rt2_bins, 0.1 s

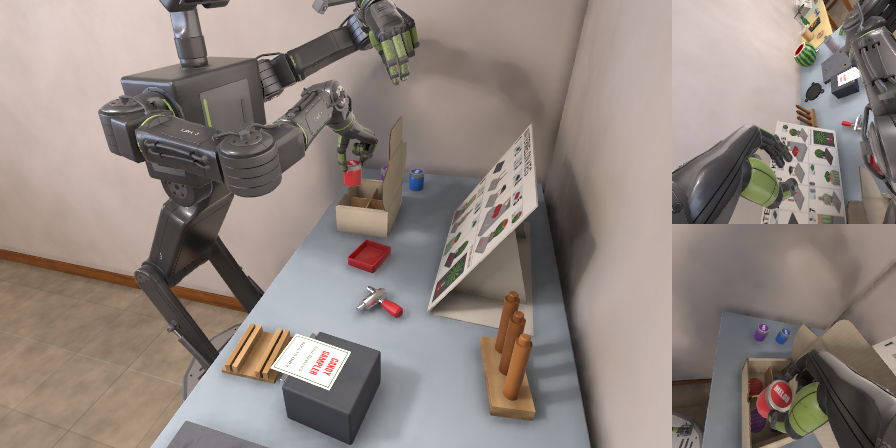R 347 153 169, -14 5 -99, 43 90 -2, 25, tips 15 19 124, 15 72 125, 7 45 63, -10 43 56, -22 41 51. L 481 88 405, 28 11 -95, -62 78 -9, 22, tips 15 -28 124, 24 -65 125, 6 -65 125, -10 -40 66, -21 -39 59. Base. Camera 778 -726 571, -42 75 -51, 89 46 -5

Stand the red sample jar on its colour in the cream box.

0 127 145 121 129 126 124 230 128 128 128 128 128 128 128 128 128 128 128 128 128 128 128 128 128 128 128 128 128 195 128 128 128 128 128 128 128 128 128 128 128 128 128 128 128 128 128 128
